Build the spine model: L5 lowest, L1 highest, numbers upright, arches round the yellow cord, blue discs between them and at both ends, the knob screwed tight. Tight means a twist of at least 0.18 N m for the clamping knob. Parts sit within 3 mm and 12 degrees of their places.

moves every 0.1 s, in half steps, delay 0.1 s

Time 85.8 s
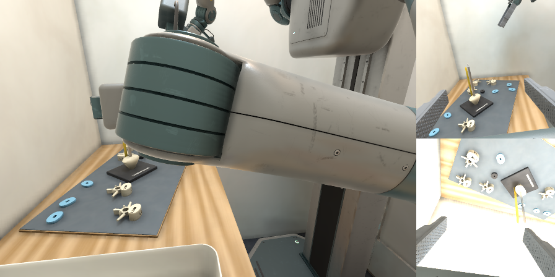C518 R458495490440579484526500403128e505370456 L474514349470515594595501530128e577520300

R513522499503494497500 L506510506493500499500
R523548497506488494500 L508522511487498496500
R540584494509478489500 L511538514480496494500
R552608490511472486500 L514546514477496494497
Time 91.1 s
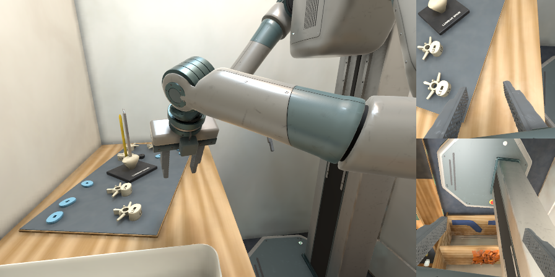C518 R594591483510585448599488500128e520521472 L477561376484584552596500530060e558517301

B505500430
B505500425
B505500421
B506501419
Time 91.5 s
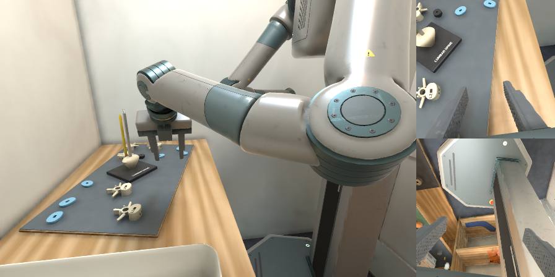C518 R604591484499585447597488479128e530521489 L466561404495584555600500509060e529517314

B506501418
B505500419
B505500421
B505500424
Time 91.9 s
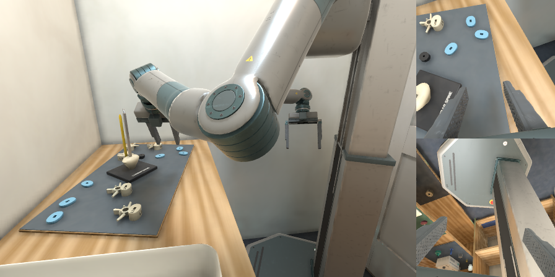C518 R614591483486585449589488456128e544521506 L462561438508584554599500485060e502517335

B505501428
B504500434
B504500441
B503500449
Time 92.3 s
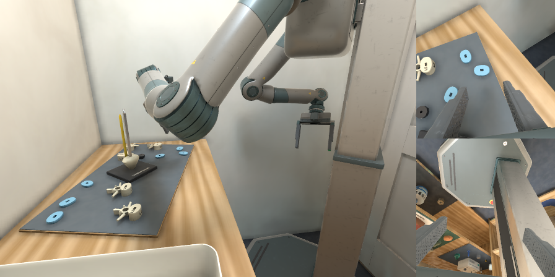C518 R623591480476585453578488439128e558521516 L465561467519584551594500465060e483517358

B503501458
B502500467
L501498499 B501500477
B501500488
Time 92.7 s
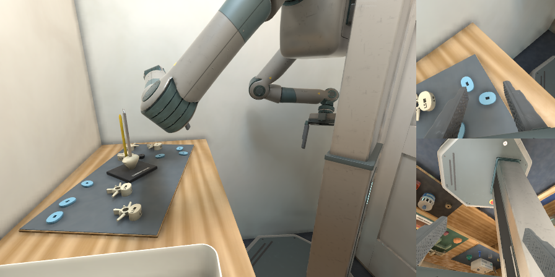C518 R628591477471585456571488430128e566521520 L469561483525584549589500454060e476517371

hold
hold
hold
hold
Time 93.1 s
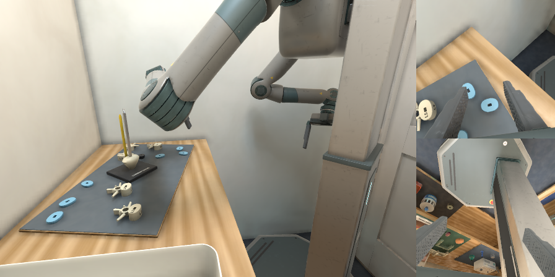C518 R628591477470585457570488429128e567521521 L469561485526584548588500453060e475517371

hold
R503504500 L503502500
R503516500e499516501 L503516500e500518503
R503534500e499534501 L503534500e500536503
R503552500e497550500 L503552500e500552503
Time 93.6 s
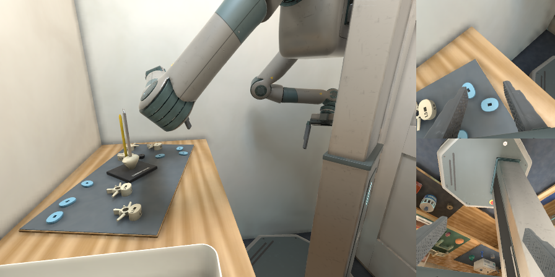C518 R628592477470585457570488429128e567523521 L469562485526584548588500453060e475519371

R501564501e499554499 L503560500e501558501
R501566499e499554499 L503562500e503558503
R501560499e499552499 L503556500e501556501
R501546499e499550501 L503546500e497552503
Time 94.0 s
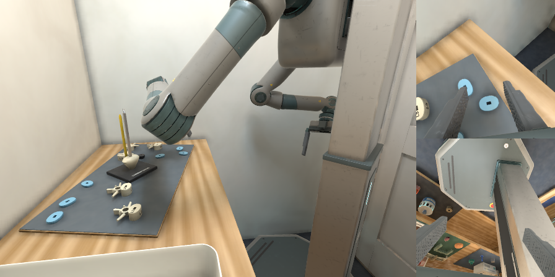C518 R628603477470585456570488429128e567532520 L469573485526584548588500453060e476529371

R503530500e497542503 L503530500e494542503
hold
hold
hold
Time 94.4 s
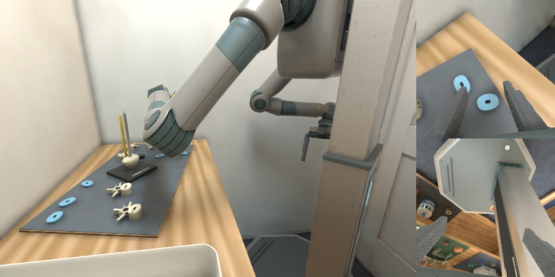C518 R628608477470585457570488429128e567538521 L470578485526584549588500453060e475534371

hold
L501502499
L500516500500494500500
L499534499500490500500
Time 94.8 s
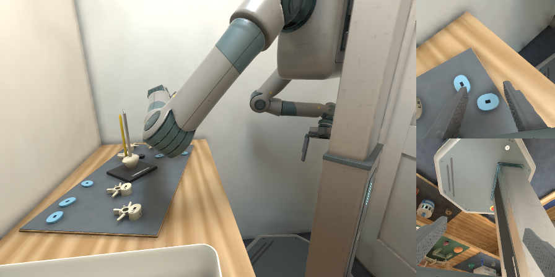C518 R628608477470585457570488429128e567538521 L469579485525584549589500453060e475534371

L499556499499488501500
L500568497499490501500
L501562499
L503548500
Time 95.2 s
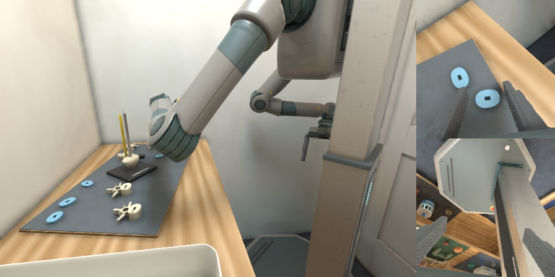C518 R628608477470585457570488429128e567538521 L469589485523584550591500459060e480537370

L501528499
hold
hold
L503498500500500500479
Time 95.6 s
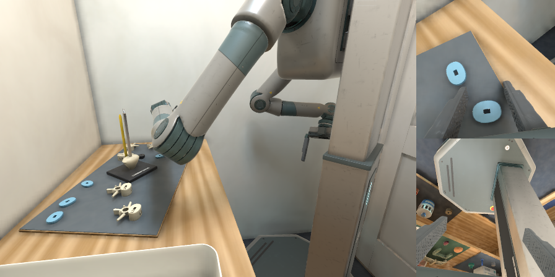C518 R628608477470585457570488429128e567538521 L469593484522584550591500459060e481538370

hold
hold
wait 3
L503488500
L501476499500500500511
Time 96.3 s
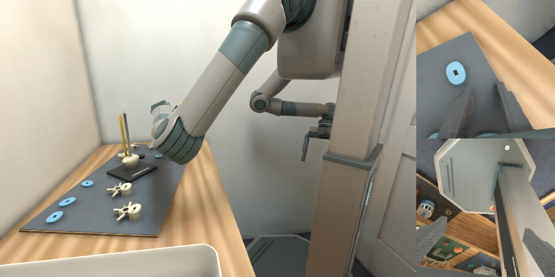C518 R628608477470585457570488429128e567538521 L469592484522584550591500459039e481538370

L500456494
L496444490500500500510
L496446487e486486491
L497458489
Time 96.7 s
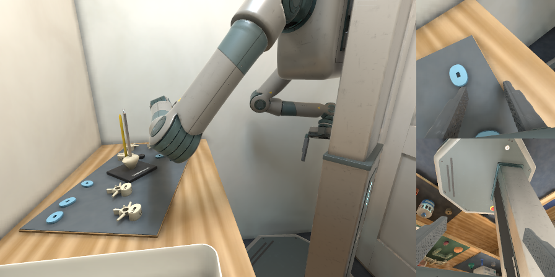C518 R628608477470585457570488429128e567538521 L468586483522584550591500459060e478536369

L501474493
L501488496
R501500501
hold
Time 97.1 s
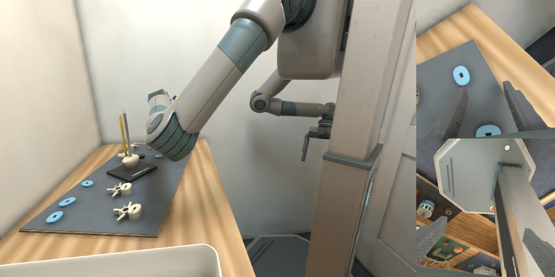C518 R628608477470585457570488429128e567538521 L468582482522584550591500459060e477535368

hold
hold
L494500486
L483502469
L469504441500502500500
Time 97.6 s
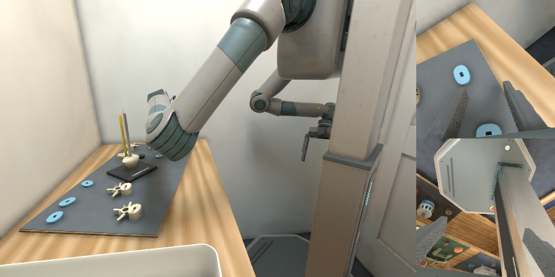C518 R628608477470585456570488429128e567538521 L467582480522584550591500459060e477534366

L459506425500504500500
L462508425
L468506442500504500500
L483502466
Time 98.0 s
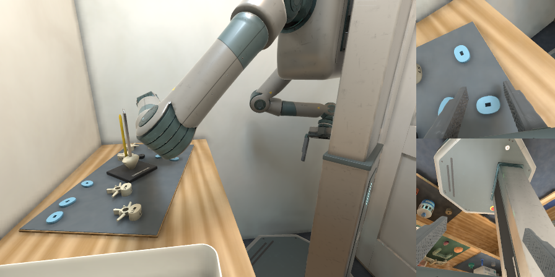C518 R628608477470585457570488429128e567538521 L460583469524584549590500457060e476528357

hold
L500498494
hold
hold
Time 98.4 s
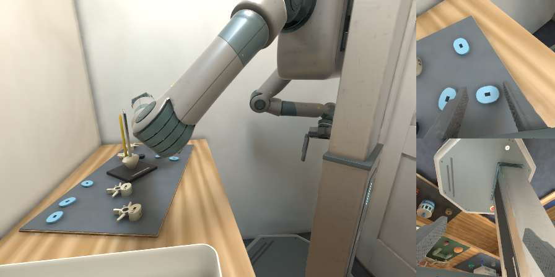C518 R628608477470585456570488429128e567538521 L459583467524584549590500457060e476527355

L503498500
L503504503
L506514506500496500500
L507526510
L510536513501494501500
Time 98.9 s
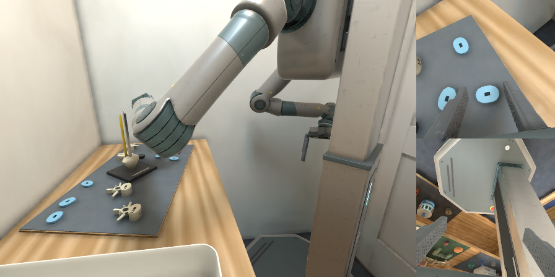C518 R628608477470585457570488429128e567538521 L459585467524584549591500457060e477528356

L508540511500494503500
L507536507
L503526503
hold
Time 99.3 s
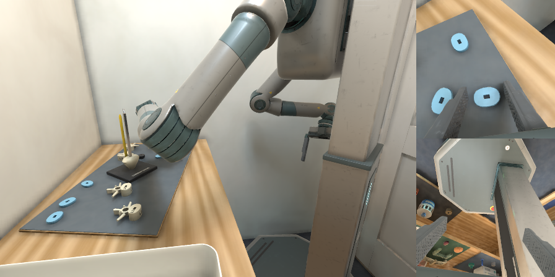C518 R628608477470585457570488429128e567538521 L460592469521584550592500460060e479531357

hold
hold
L503498500500500500479
hold
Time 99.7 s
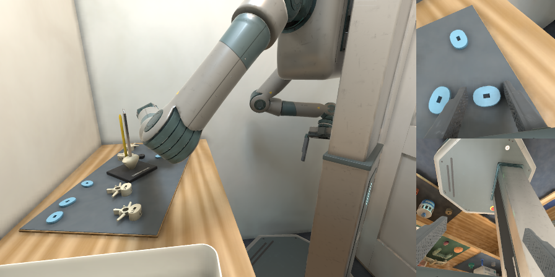C518 R628608477470585457570488429128e567538521 L460593469521584550592500460060e480531357

hold
hold
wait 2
L503478500500500500490
L501456496500498500500e494490494
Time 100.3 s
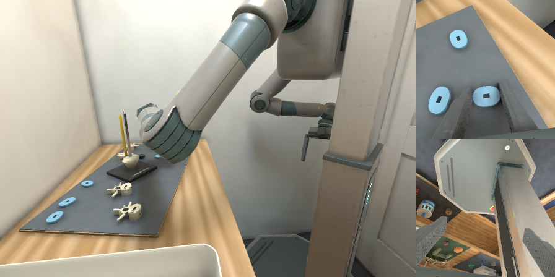C518 R628608477470585457570488429128e567538521 L460592469521584550592500460046e479531357

L494422486499488501500
L489400472497476500500
L480386458496464501500
L475382449496456501500
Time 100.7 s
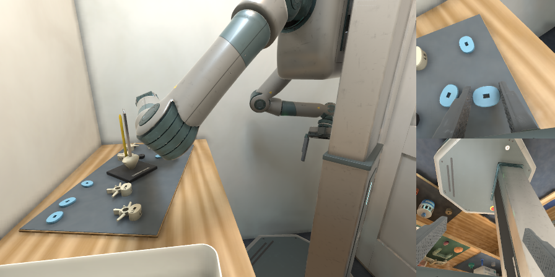C518 R628608477470585457570488429128e567538521 L458578465515585551596500471046e478525351

L470382448496452501500
L465382450497452500500e490448453
L458380455497452500500
L451378459499452499500
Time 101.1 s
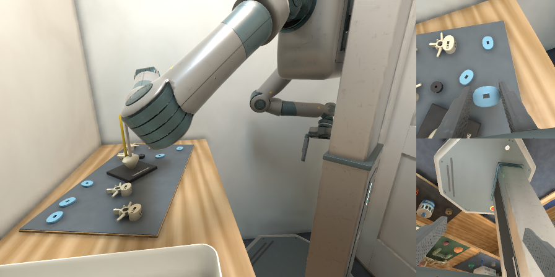C518 R628608477470585457570488429128e567538521 L452558456500586551600500499046e476516342

L443374463500450500500
L438376469501450501500
L434380473501450501500
L434390476504452501500
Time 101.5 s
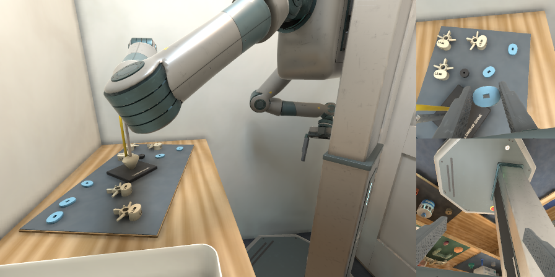C518 R628608477470585457570488429128e567538521 L441537451485586549596500528046e471507340

L436406476504452501500
L442422476503450503500
L448444476501450501500
L452462474501450501500
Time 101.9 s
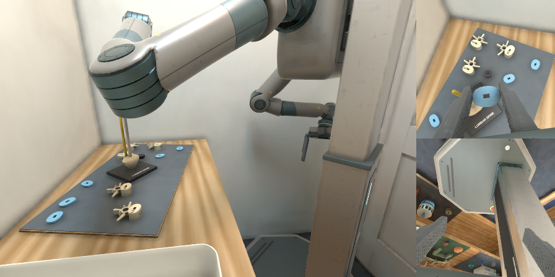C518 R628608477470585457570488429128e567538521 L431524447471585545584500554046e466501341

L456478476501450501500
L459488476500450503500
L462498476500452503500
L466508477500456503500
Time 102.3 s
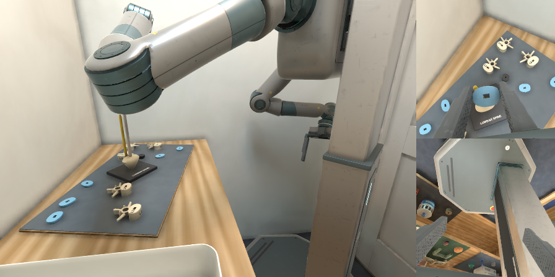C518 R628608477470585457570488429128e567538521 L423521442459584535565500576046e464501344

L477524483501468501500
L489536489500480500500
L499532496
hold
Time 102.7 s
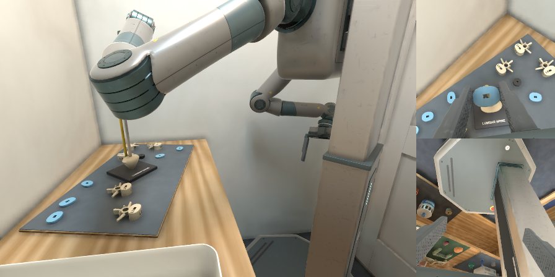C518 R628608477470585457570488429128e567538521 L420526440454584529553500585046e465505345

L503504500
hold
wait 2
L503498500
L504502501501502501500
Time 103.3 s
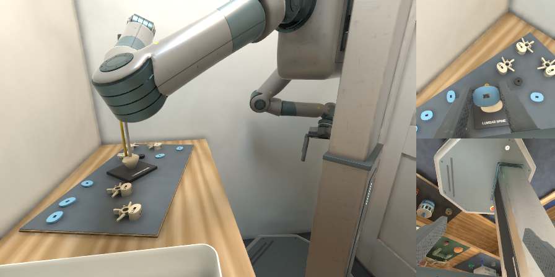C518 R628608477470585457570488429128e567538521 L419527440454584528553500585046e466505345

L504506501
L504508501
L503510500
L503510500
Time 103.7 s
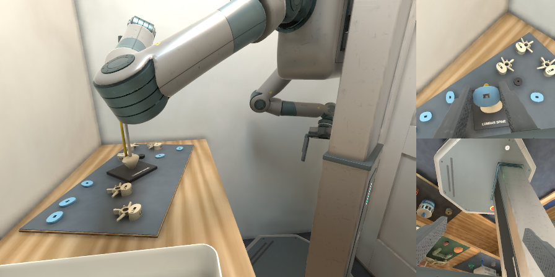C518 R628608477470585457570488429128e567538521 L420529440454584529554500584046e467506345

L503512500
L504510501
L503510500
L503510500
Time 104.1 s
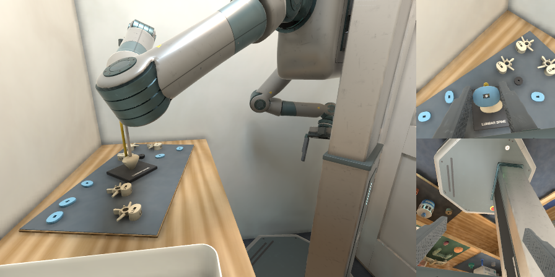C518 R628608477470585457570488429128e567538521 L420531440454584529554500584046e468507345

L503510500
L504510499
L504510499
L504510499
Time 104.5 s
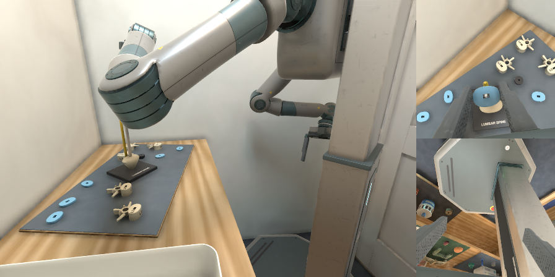C518 R628608477470585457570488429128e567538521 L420533440454584529554500584046e469508344

L503506500
hold
L503500500
L503498500
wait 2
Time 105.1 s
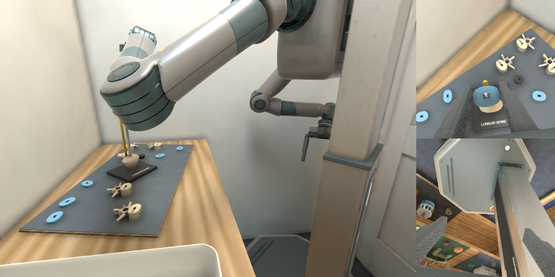C518 R628608477470585457570488429128e567538521 L420535440454584529554500584046e469509344

L503508500
L503524500
L503548500
L503566500
L503582500
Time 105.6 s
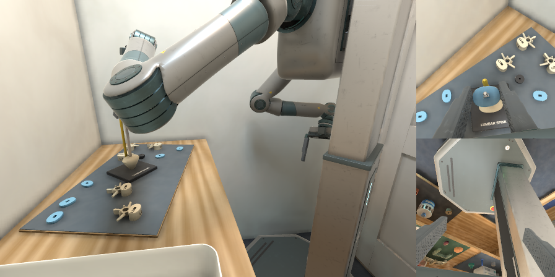C518 R628608477470585457570488429128e567538521 L420540440454584529554500584046e472512343

L504588499
L504590499
L504590499
L503590500
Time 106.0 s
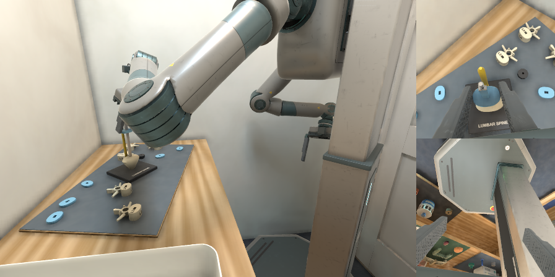C518 R628608477470585457570488429128e567538521 L420555440454584529554500584046e478519343

L503590500499500501500
L503580500
L503568500
L503550500
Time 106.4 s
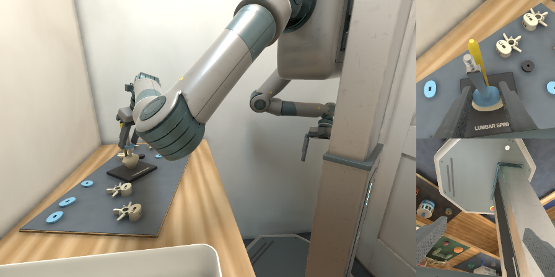C518 R628608477470585457570488429128e567538521 L420570440454584529554500584046e484525344

L503536500500500500515
L503520500
hold
L503500500
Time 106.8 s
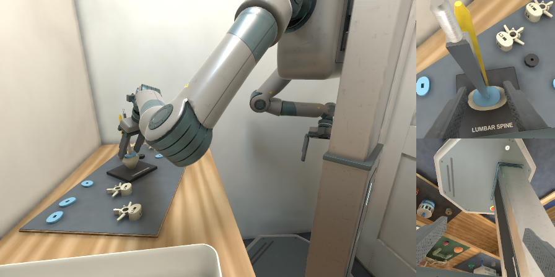C518 R628608477470585457570488429128e567538521 L420576440454584529554500584061e486527344

hold
hold
L520494492
L540488486
L566478502497494494500
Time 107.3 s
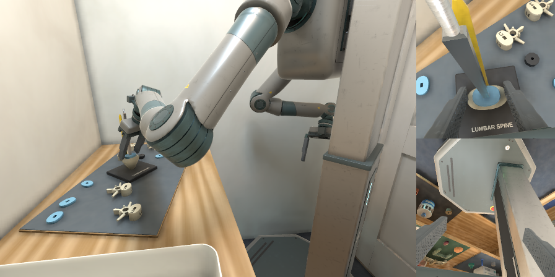C518 R628608477470585457570488429128e567538521 L421576440454584529554500584061e487527342

L582468528494488492500
L576464571493480487500
L558468603493474487503
L528476627496468493500e446552672
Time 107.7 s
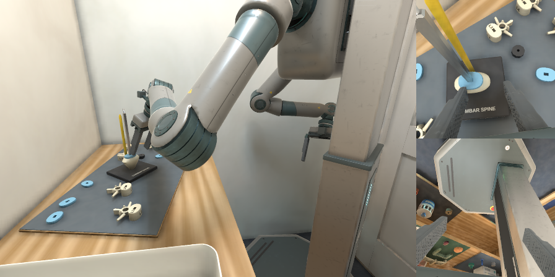C518 R628608477470585457570488429128e567538521 L433572445456587523548500588061e486535355

L505486636499464496500e429522670
L493498637500468503500e422494654
L490512637501474504500e428480640
L496528637504484507500e442476626
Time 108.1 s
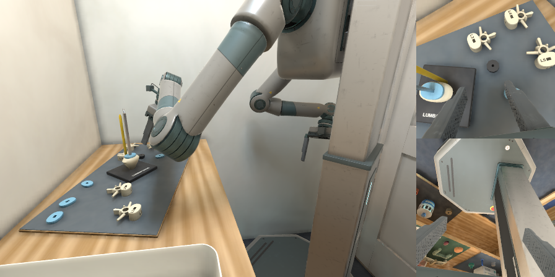C518 R628608477470585456570488429128e566538521 L434570468455588514530501595064e474537382

L498540634503492508500e447468614
L503546630503496508500e450462609
L504546623503498508500e456460606
L504540600504500507500e467466589
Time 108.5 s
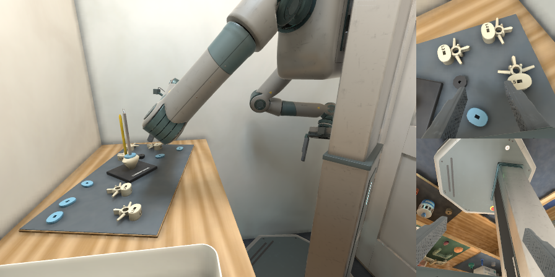C518 R628608477470585457570488429128e567538521 L433577491449586511524501597064e465531402

L504530575e482476566
L503516542e490486538
Le496492518
hold
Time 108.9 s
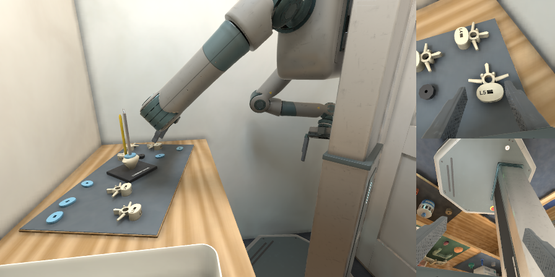C518 R628608477470585456570488429128e567538521 L433582503447584512523501597064e463528410

L503498500501500501500
hold
hold
hold
